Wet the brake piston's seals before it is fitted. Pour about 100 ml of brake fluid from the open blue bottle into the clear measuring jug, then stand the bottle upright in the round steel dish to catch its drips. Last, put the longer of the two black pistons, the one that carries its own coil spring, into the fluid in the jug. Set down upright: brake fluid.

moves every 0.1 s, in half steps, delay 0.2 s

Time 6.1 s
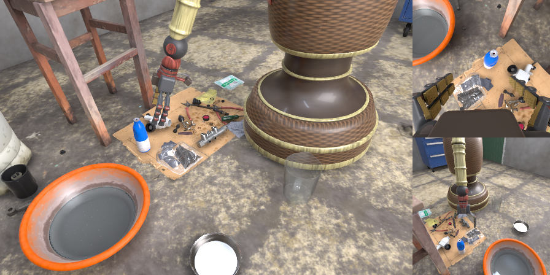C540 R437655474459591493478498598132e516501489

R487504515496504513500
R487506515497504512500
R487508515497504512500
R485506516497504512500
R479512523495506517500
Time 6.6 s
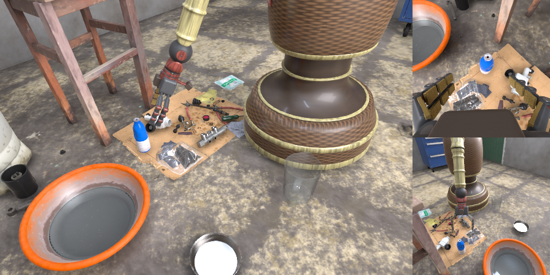C540 R434658478450586492482499598132e522508492

R475516530496508522500
R480514527496508520500
R486506519498506514500
R493500510498502508500
R496498505
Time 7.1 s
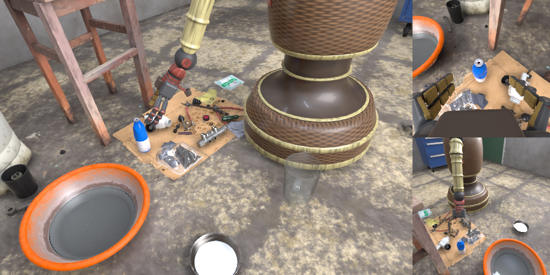C540 R429662483438578492488500599132e521515495

R499498502499500502500
R502498501e473492494
hold
hold
hold
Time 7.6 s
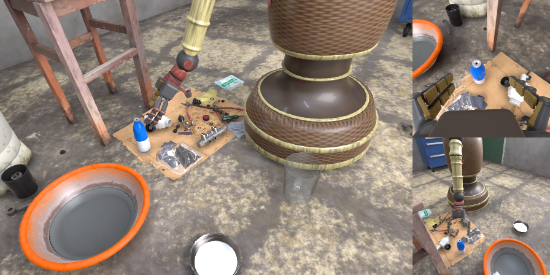C540 R428662484436576492488500599132e520516495

hold
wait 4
R493506494500500500460
R487518488500498500460
R476536481500498500460
R468548480500498500500
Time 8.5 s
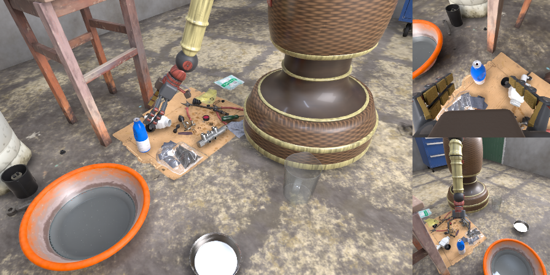C540 R427663483436576492488500599132e518516495

R461552485500498500500
R459550490
R462540493500500500460
R470534496500500500460
R480520496500500500460
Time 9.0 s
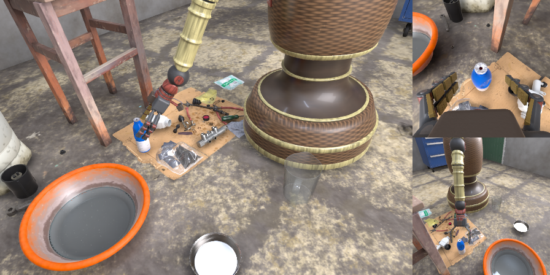C540 R418676480436577492487500599114e516532493

R488512499498500499460
R494502498498500499460
R498498501499500502468
hold
hold
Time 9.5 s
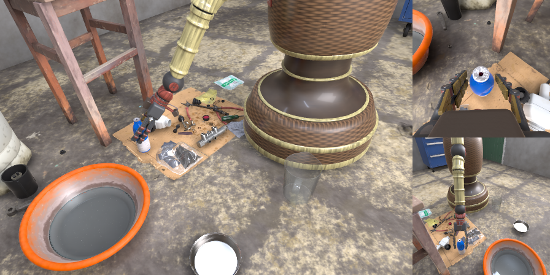C540 R414681479437577492487500599068e516541493

hold
hold
R500496500500500500495
R502490499
R502482499498498499500e484482499
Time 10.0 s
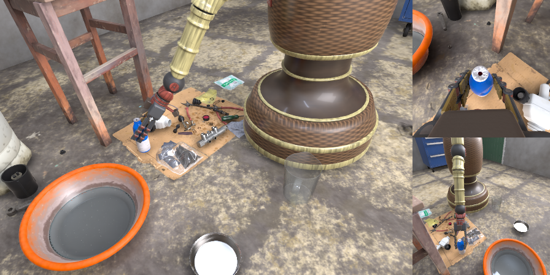C540 R414681479436577492487500599054e516541493

R504464499
R506444502
R514428502
R520416504
R520420504
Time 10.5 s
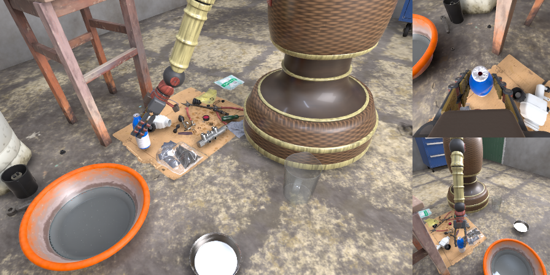C540 R415674479436577491486501599054e513533493

R515438504e450418492
R510462503
hold
hold
hold
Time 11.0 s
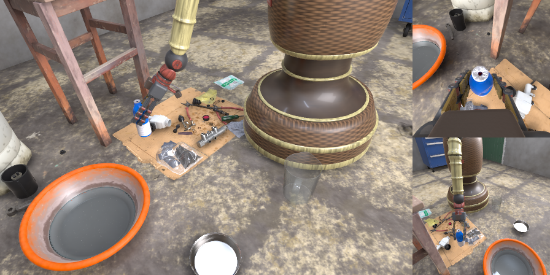C540 R419659480436577491486501599054e506511492

hold
hold
R500494500
R500490500
hold
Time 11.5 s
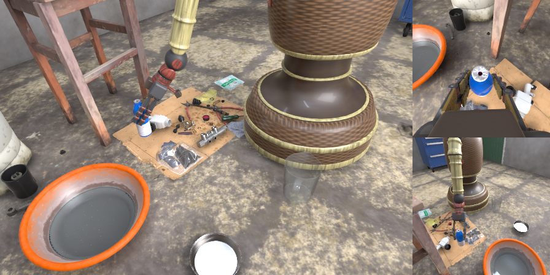C540 R419659480437577491486501599054e506511492

hold
hold
hold
hold
hold
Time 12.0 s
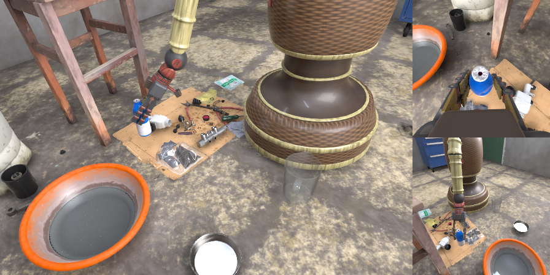C540 R419659480437577491486501599054e506510492

hold
hold
R511490497501500498500
R523486492499498496500
R542476483498496491500
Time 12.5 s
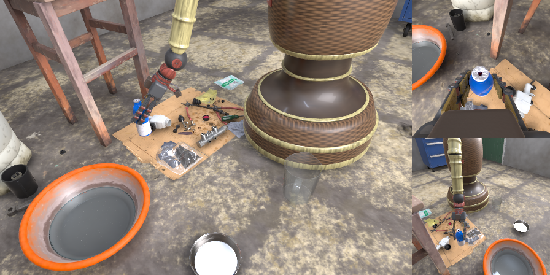C540 R419659480437577491486501599054e506510492

R559470475497494489500
R576462466498492487500
R590460461497492482500
R597458459497492480500
R599460458497492480500
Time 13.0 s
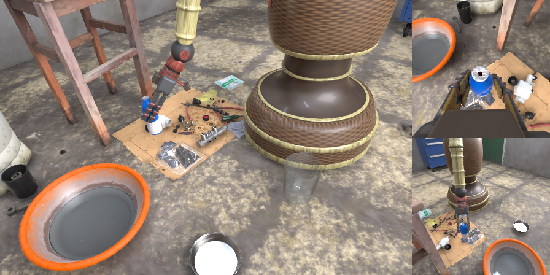C540 R433653474444582487482503598054e506500489

R601464458495490480500
R604468457495490480500
R604472457495490480500
R606476456495490480500
R604480455495490480500
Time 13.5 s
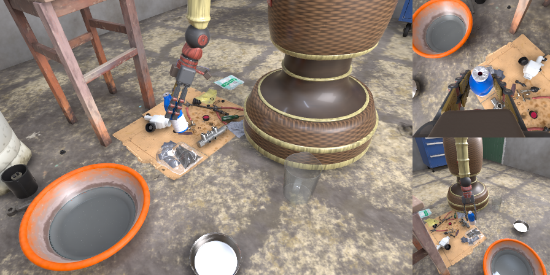C540 R458644463459589481476509597054e509482483

R606484457496490478500
R606490457496490478500
R606492456493490479500
R606494451493490479500
R604496449494488477500e506496450
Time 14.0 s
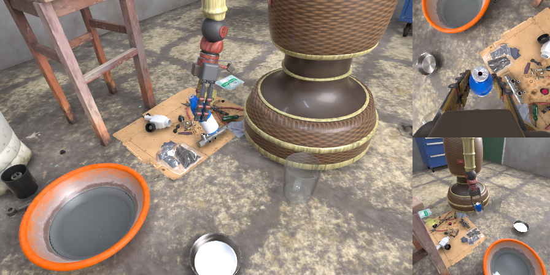C540 R484641452477594476470517594054e511473474

R599498443496488478500
R597498438496490478500
R596498434494490477500
R594498433494490477500
R595500436494490477500
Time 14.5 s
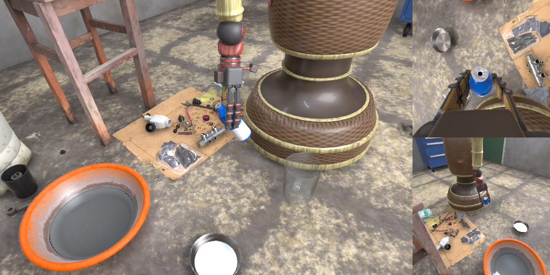C540 R509641438496596472466525591054e513471461

R596502440494490477500
R602506448495490480500
R605508453495490480500
R608510458495490480500
R607510460493492479500
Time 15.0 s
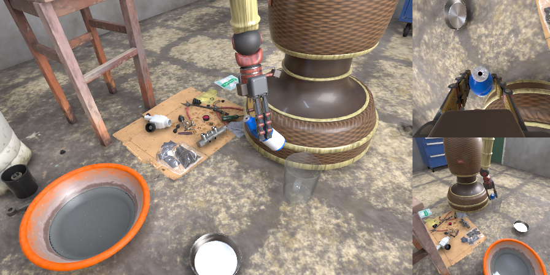C540 R533642423515594469464534587054e517473442

R611510467495492480500
R612512474495490480500
R612512480495490480500
R610512486493490479500
R601510489495492480500
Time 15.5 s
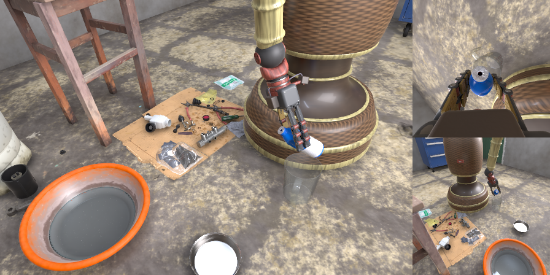C540 R560646414532589468463543583054e529480427

R585510493497494482500
R562506495498496487500
R540502497
R521498500497498495500
hold
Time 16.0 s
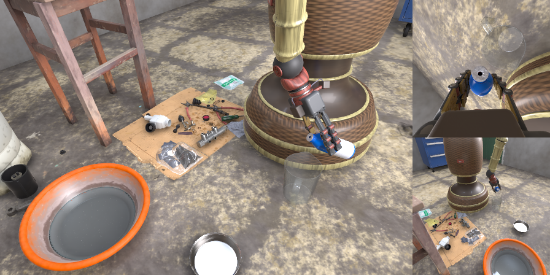C540 R581649411545583468465549580054e541489419

hold
hold
hold
hold
R502498501
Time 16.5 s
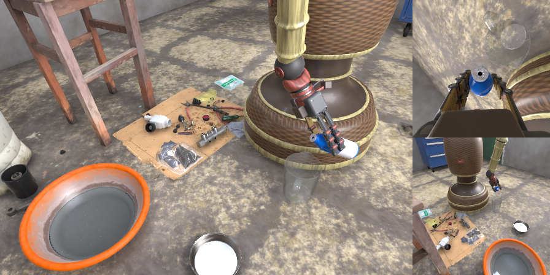C540 R582649411546582468465551579054e542490419

hold
hold
hold
R508508502502500486500
R515520504502500470500
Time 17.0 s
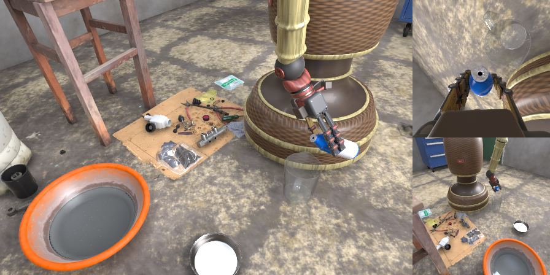C540 R582650411546582468465551579054e542490419

R515536504503500461500
R512542503503500461500
R510534503503500461500
R506520502503500461500
R502506501504502464500
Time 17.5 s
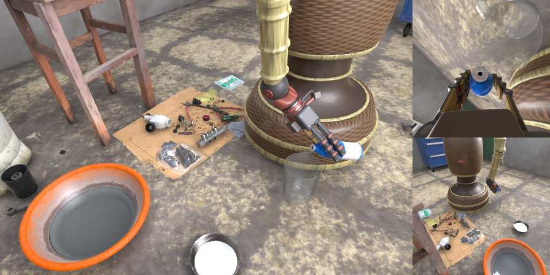C540 R585657412567568470479556580054e534505422

R502502501504502466500
R501498502502500478500
hold
R500496500
hold
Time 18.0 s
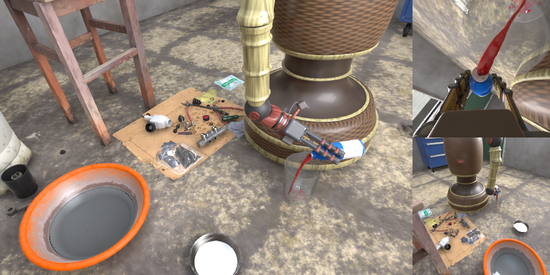C540 R586660412583549472494557582054e528522430

hold
hold
hold
hold
hold
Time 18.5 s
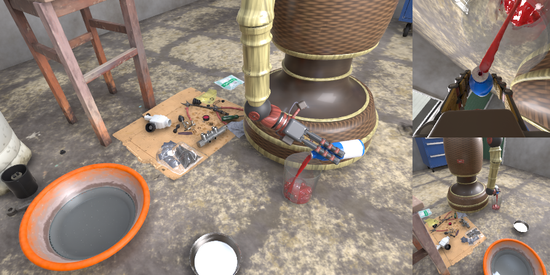C540 R586660412582549472494557582053e528522430

hold
hold
hold
hold
hold
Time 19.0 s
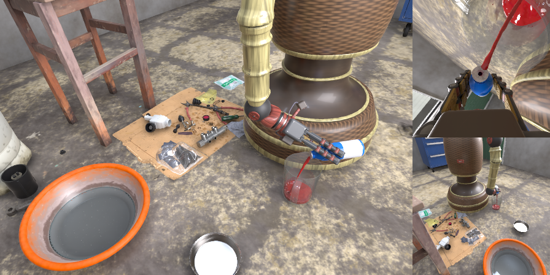C540 R586660412582549472494557582053e528522430

hold
hold
hold
hold
hold
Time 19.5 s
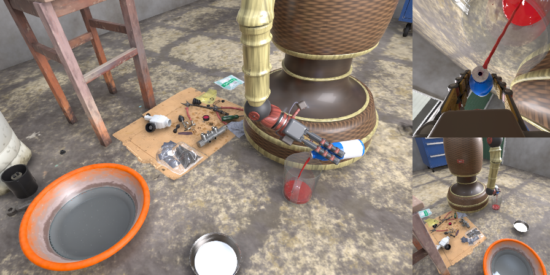C540 R586660412582549472494557582053e528522430

R500496500499500502500
R500496500498500514500
R498494499496500528500
R498488499496500536500
R496482501497500539500
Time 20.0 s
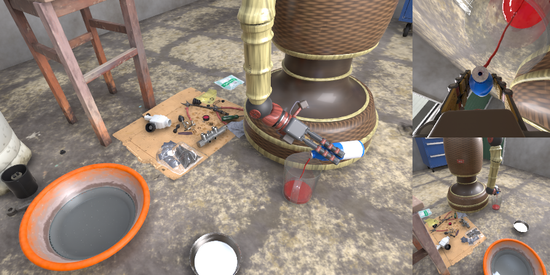C540 R586660412579554471491557581053e528520429

R494468500497500539500
R492454500496500536500
R492452500496498536500
R494460500496498534500
R498476501500500523500
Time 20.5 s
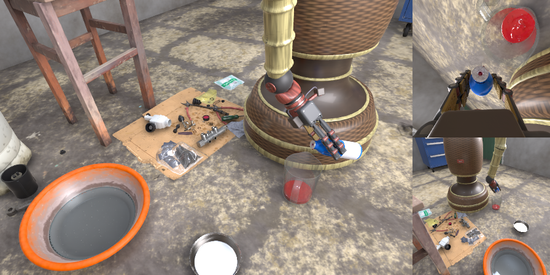C540 R584653412557576468473554580053e535500421

hold
R500498500500500500500
R500498500e504500507
Re506498508
hold
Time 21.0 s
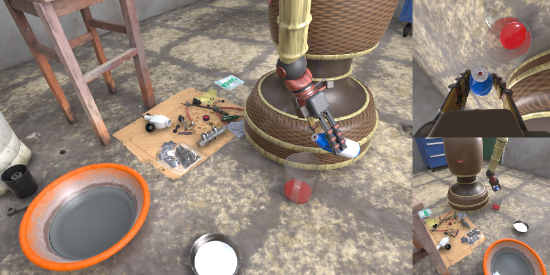C540 R584649412546582468465550579053e543490417

hold
hold
hold
hold
hold
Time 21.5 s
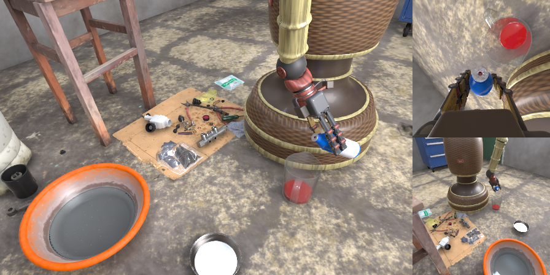C540 R584649412546583468465550579053e543490418

hold
hold
hold
hold
R491494495499498504500
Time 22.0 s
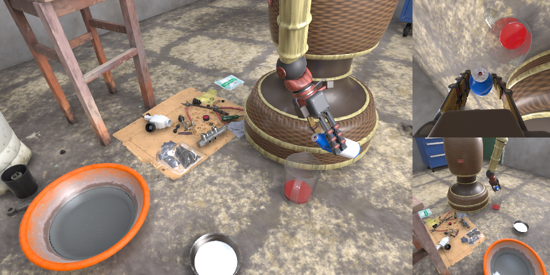C540 R584649412547582468465550579053e543490418

R480490488498498508500
R462486474497498512500
R446482464495496517500
R426478452493494523500
R416474445494492527500
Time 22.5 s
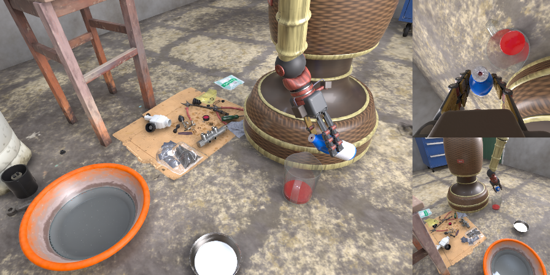C540 R578648408542585467461550578053e543487418

R411474441494492529500
R407474438493494531500
R407478438491494531500
R407480438491494531500
R407486438493492531500e507494512
